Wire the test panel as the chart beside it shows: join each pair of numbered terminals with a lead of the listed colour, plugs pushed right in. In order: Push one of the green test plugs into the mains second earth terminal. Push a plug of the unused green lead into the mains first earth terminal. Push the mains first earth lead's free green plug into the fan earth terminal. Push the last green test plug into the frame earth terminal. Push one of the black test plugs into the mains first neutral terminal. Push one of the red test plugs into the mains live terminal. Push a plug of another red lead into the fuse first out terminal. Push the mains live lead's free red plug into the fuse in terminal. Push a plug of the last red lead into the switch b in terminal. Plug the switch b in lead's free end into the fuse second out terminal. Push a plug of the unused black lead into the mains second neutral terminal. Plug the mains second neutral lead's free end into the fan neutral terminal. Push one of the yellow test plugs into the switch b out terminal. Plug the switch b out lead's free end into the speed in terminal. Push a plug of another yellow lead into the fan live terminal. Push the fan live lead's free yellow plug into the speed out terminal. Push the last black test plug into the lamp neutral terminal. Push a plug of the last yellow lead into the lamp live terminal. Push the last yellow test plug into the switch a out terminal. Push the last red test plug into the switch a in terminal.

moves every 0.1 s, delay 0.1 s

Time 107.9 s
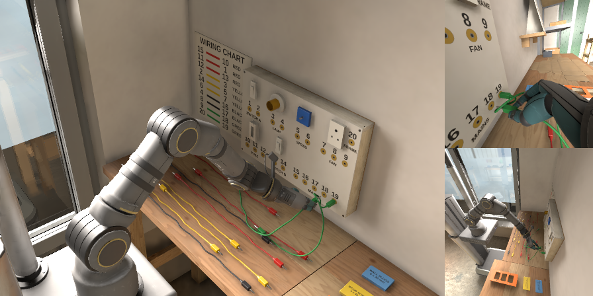C535 R562717497562561549562500422000t513530604i514549606m506537553e477633457

hold
hold
hold
hold
hold
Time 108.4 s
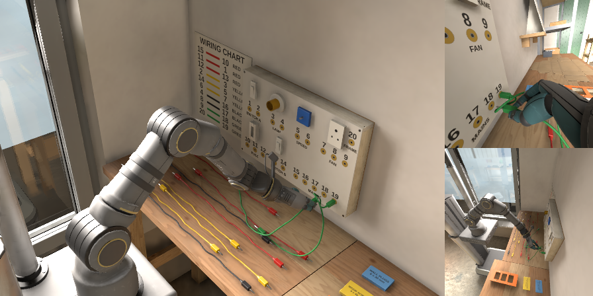C535 R562717497562561549562500422000t513530604i514549606m506537553e477633457

hold
hold
hold
R501497499495500506500
R501495499490500511500
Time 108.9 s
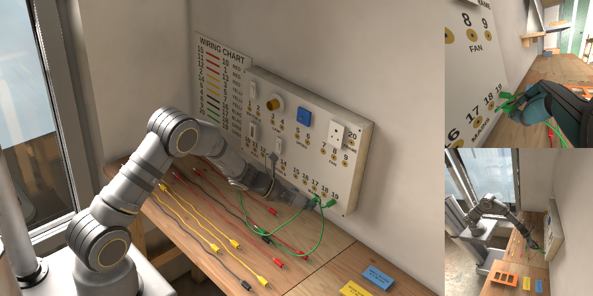C535 R562717497562561549562500422000t513530604i514549606m506537553e477633457

R496493495488500515500
R489495491487500516500
R484495487487500517500
R483494485486500517500
R482491484486500517500
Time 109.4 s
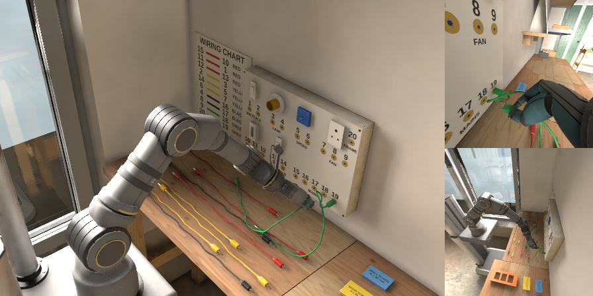C535 R559715495548579538562500421000t513530604i514549606m506537553e476630453

R480487484487500516500
R479483483491500511500
R481480484
R487485489
hold
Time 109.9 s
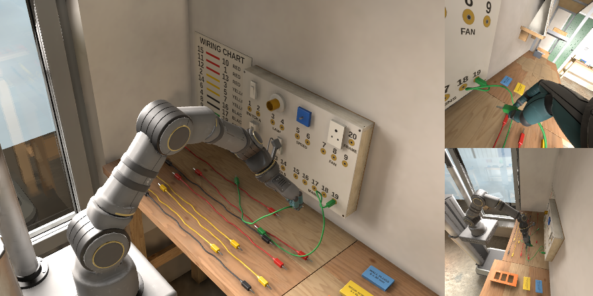C535 R548709486528593522562500421000t513530604i514549606m506537553e473624446

hold
hold
R501500499
hold
hold
R502507504502500497500
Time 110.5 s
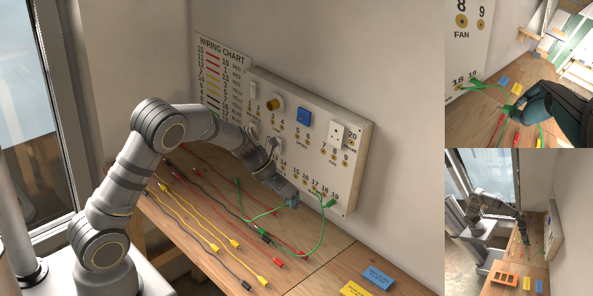C535 R546708485528594521562499421000t513530604i514549606m506537553e471622445

R504515509505501493500
R510523516509501488500
R516524520512500485500
R519523523514500484500
R521519523514500484500
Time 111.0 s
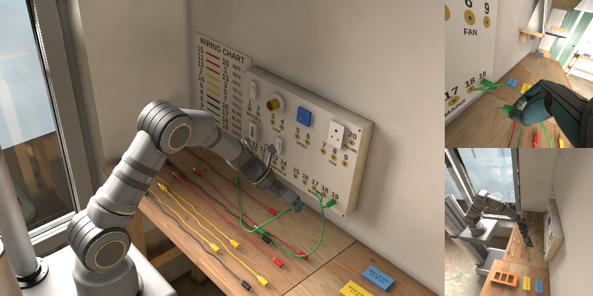C535 R551716491543585531561499421000t513530604i514549606m506537553e473626450

R520515520513500484500
R519511517512500485500
R515505512509500489500
R511500508506500493500
R508493502
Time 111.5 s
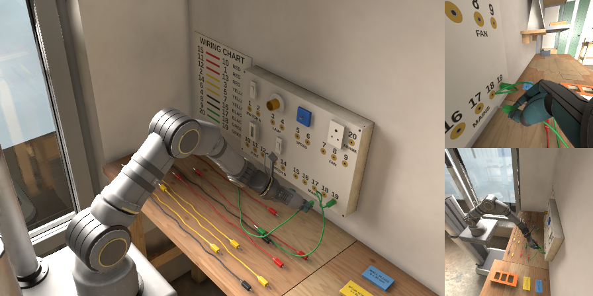C535 R560721500559567545561500420000t513530604i514549606m506537553e477635459

R505488498
R505482495
R506479493
R507477492
R507477491
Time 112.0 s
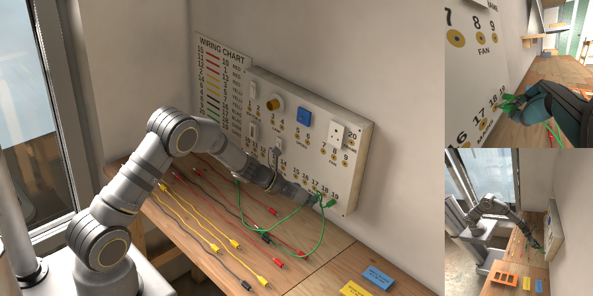C535 R563714499561565546561500420000t513530604i514549606m506537553e476633457

R507479491
R507482491
R505489494
R501498497
R496510502
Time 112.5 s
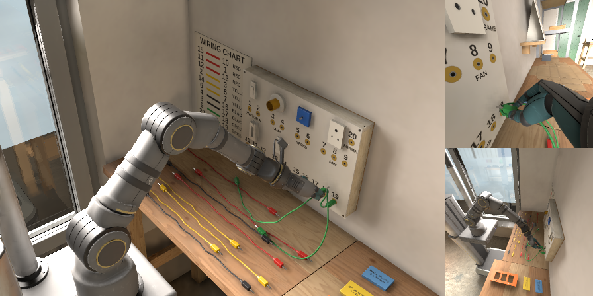C535 R566706495560565546561500420000t513530604i514549606m506537553e475629453

R493520506
R492524508
R494523508
R497516505
R500508502
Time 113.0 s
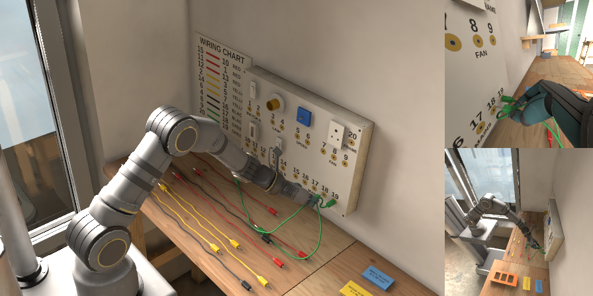C535 R563715498561565546561500420000t513530604i514549606m506537553e476632456

hold
R501500500
R500500500
hold
hold
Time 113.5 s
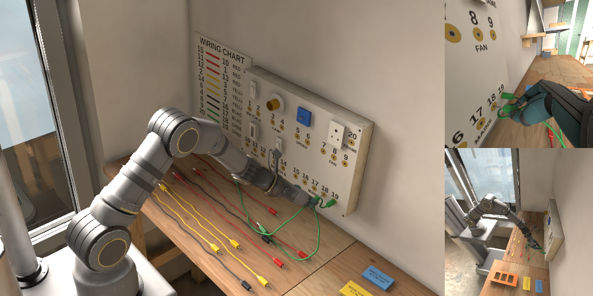C535 R563716499561565546561500420000t513530604i514549606m506537553e477634457

hold
hold
R501503500
R502507500
R502513501
R501516500
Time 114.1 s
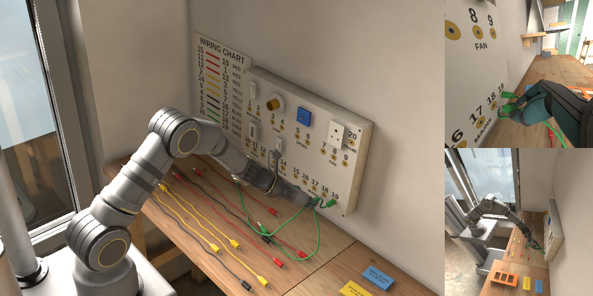C535 R563717499561565546561500420000t513530604i514549606m506537553e477635458

R500516500
R500513499
hold
R500500499
R499490499
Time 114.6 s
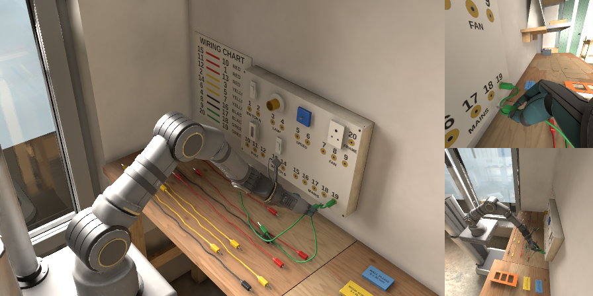C535 R563724499561565546561500420000t513530604i514549606m506537553e479638460

R499483499
R500481499
R500483499
R500489499
hold
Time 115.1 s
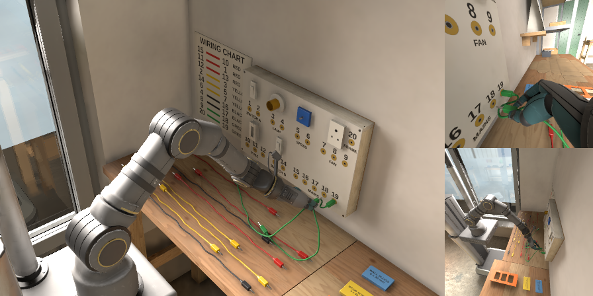C535 R563718499561565546561500420000t513530604i514549606m506537553e477635458

hold
hold
R501499500
R503498501
R504498502
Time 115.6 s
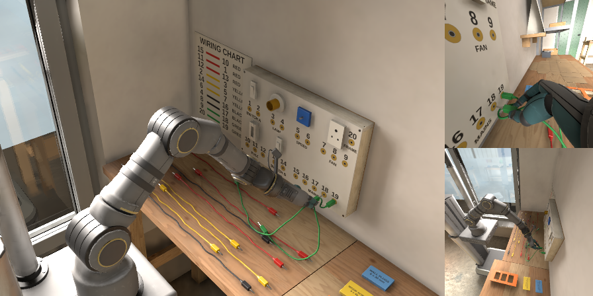C535 R563716498561565546561500420000t513530604i514549606m506537553e477634457

R504499502
R504500502
R504500502
R504499503
R504499503
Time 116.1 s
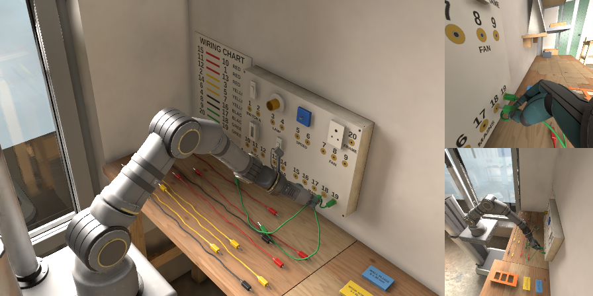C535 R565716500561565546561500420000t513530604i514549606m506537553e478635458

hold
hold
R500500500
hold
hold
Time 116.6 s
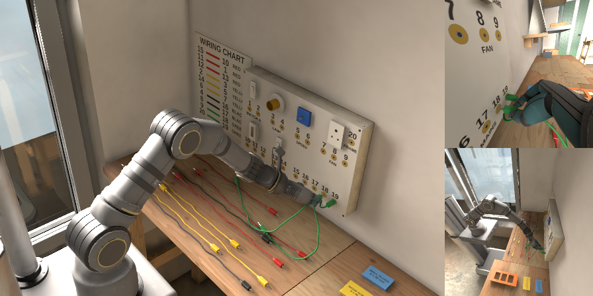C535 R565716500561565546561500420000t512531604i514549606m506537553e478635458

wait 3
R502499501501499500500t503524489i504476488
R503499503t504528486i505472485
R505499505501499499500t504529486i505471485
R507500507
R508500508i505471484
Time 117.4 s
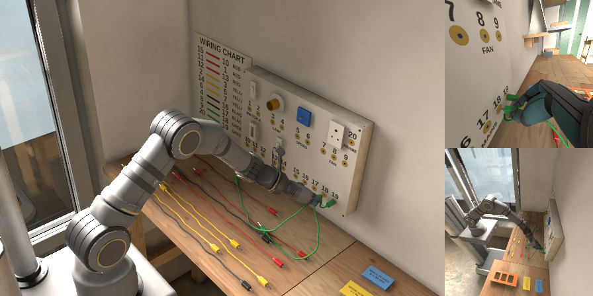C535 R566715500560564547561500421000t511531604i514549606m506537553e478635458

R509501509
R509502511
R510502512
R509503511
R506503509
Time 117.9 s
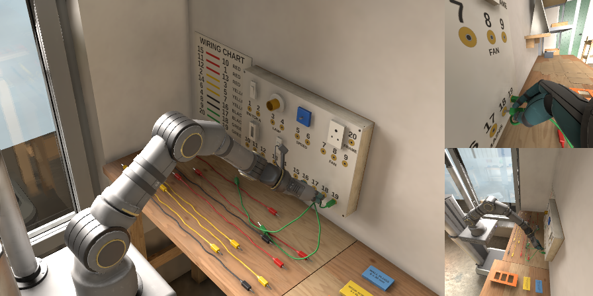C535 R568715503561564547561500421000t503533603i515548605m506537553e479638459

hold
hold
hold
R502503505t514524489i504474486
R500504502t514523490i504475487
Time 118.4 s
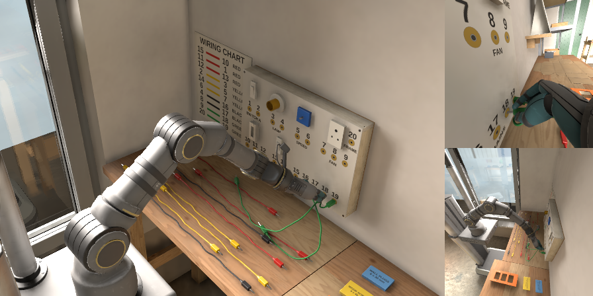C535 R569715503561564547561500420000t501534602i515547605m506537553e480638459

R499504501t513522491i503476488
R499505501
R499504501t512522491i503477489
Rt512521491
R500504502i503478489
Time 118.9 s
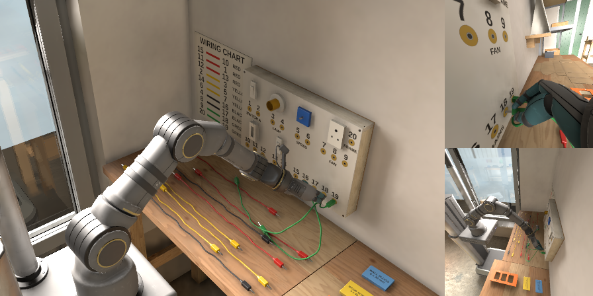C535 R569715503561563547561500421000t503533603i515547605m506537553e479638459

hold
hold
hold
hold
Rt510518494i503483493m500501499
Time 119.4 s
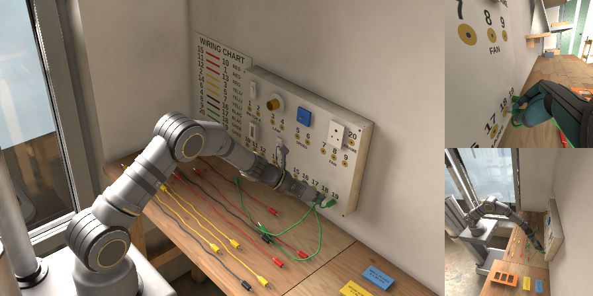C535 R569715502561563547561500421000t503532603i514547605m506537553e479638459

Rt510515495i502486494
R500504502t509513497i502488496
Rt509511497i502490496
R501503502t508511498i502491497
Rt507510497i501491497
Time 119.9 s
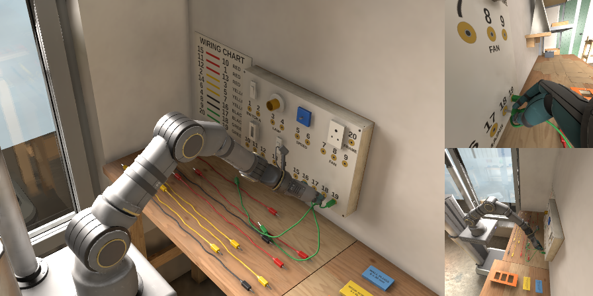C535 R568716502561564547561500421000t504531604i514548605m506538552e479638459

Rt506509498i501492498
hold
hold
Rt506507499i500494498m500499501
Rt506506499i500495498m500499502
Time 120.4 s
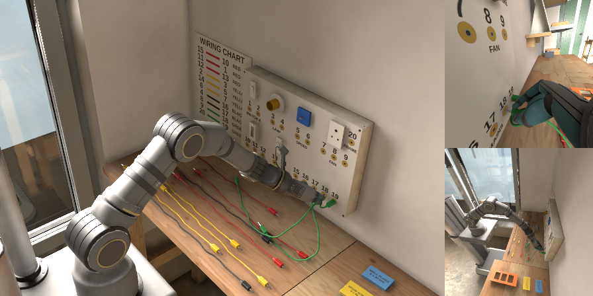C535 R568716502561564547561500421000t504531604i514548606m506538552e479638459

Rt507505499m500499503
R501502502i501496499m500499503
Rt506504499i500496499m500500503
Rm500500503
hold
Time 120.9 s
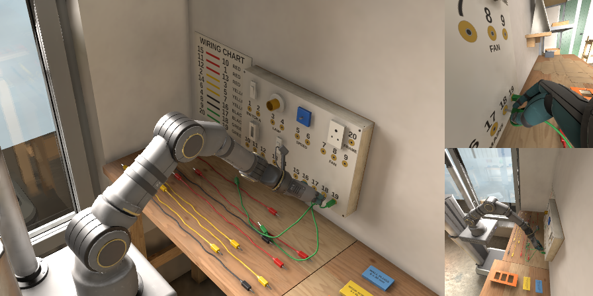C535 R568716503561564547561500421001t507530604i514550606m506537556e479638459

Rt504504500m500500502
hold
Ri501496499
Rm500500501
Rt501509497i501491497
Rt500516494i502485494m500500499
R502502502t501522491i504478491m500500497
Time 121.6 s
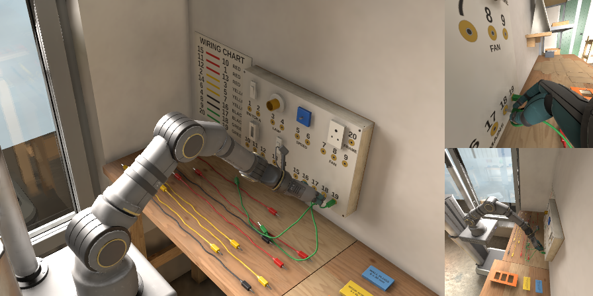C535 R568716503561564547561500421001t509529605i513550606m506537559e479638459

R502502503i504478490
R503502504m500500497
R504501505t503521491
R504502506t503520492m500500498
R504502507
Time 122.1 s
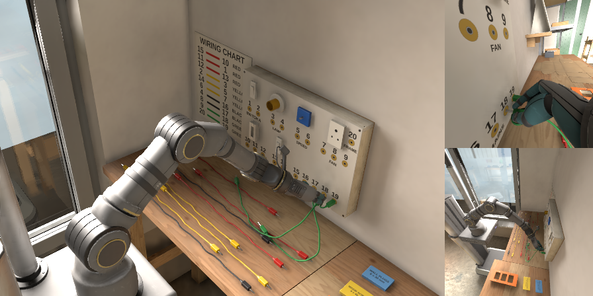C535 R569716503561564547561500421000t504532603i514548605m506537555e480639459

R504503507t506518493m500501498
R504503507t513518494i503480491
R500501500500500500500
hold
hold
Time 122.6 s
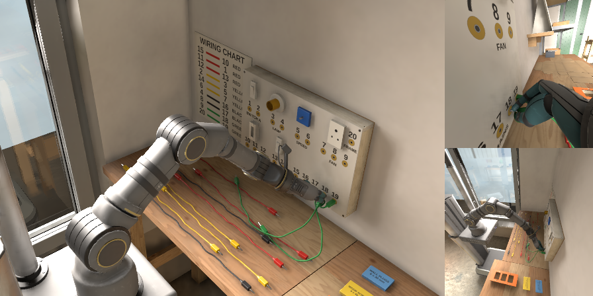C535 R570716504561564547561500421000t501536602i514544604m506538553e480640459

hold
hold
hold
hold
R501500499
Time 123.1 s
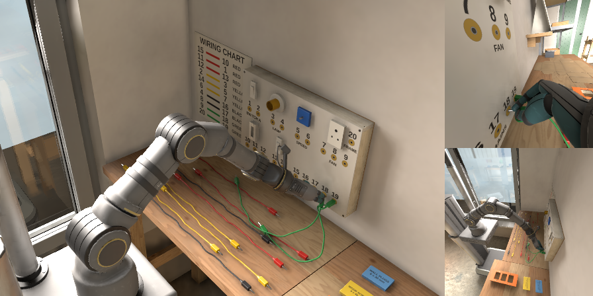C535 R570716504561564547561500421000t504538601i514544604m506538553e480639459

R499500498
R494501495
R488501492
R483499488
R479499485
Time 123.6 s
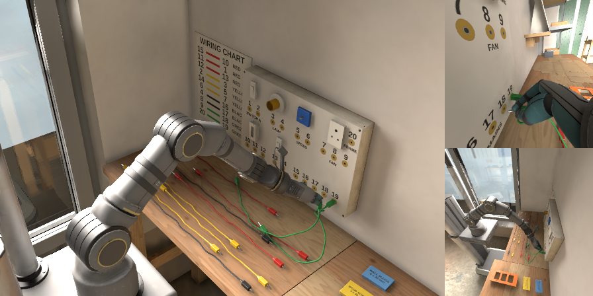C535 R567716502561564547561500421000t505541600i515541603m506538553e479638459

R476499483t507507497i501492496
R475503484t508509496i502491495
R479506489t505495504i498506504m500499509
R489506495i497506504
Rt505494504
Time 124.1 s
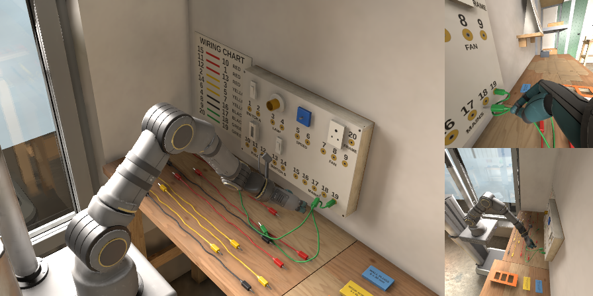C535 R556718495561563547561500421000t507541602i515539604m506537557e474631457

Rt506504499i500496498m499500502
Rt506502500i500498499m500500497
Rt506501501i500499500m500500497
R500515503t505499501i500501501
R499560515t505493501i500507502m500500501
R498595523t505484501i500516502m500500502
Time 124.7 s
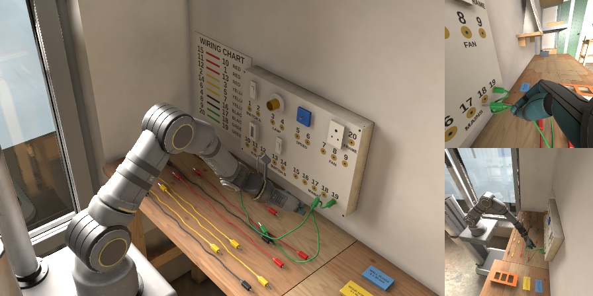C535 R556719496561564547561500421000t507540603i515539604m505537559e475632457

R498579519t504479501i499520502m500500503
Rt504482501i498521501
R499502500i499511499
R500493499t501496500i499504499
hold
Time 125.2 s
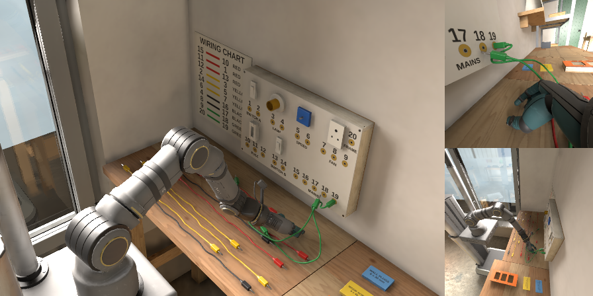C535 R555745502561564547561500421016t511520604i514560606m505537562e481652468

R501497500t501500501i499499500
hold
hold
R499499499t501501500i500499500
R496495501t501502500i500498500
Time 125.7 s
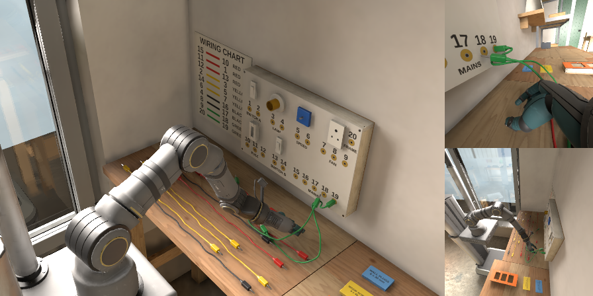C535 R555744502561564547561500421017t512519605i513560605m505537562e481651467

R491489503t501507499i501493499
R484481505501499500500t500503500i500497500
R479472506501497499500t500505499i500495499
R479464503502495498500t501512497i501489497m500500498
R483457499503492497500t500502499i500497499m499500500
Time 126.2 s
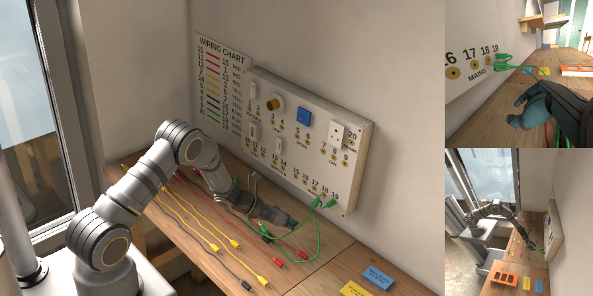C535 R551739504561563548561500421011t513523604i513555605m505537562e478645466

R492454492504489497500t500497501i500503501m500500501
R500455487505486496500i499507502
R511461480505485496500
R520469477505485496500
R529481476505485496500
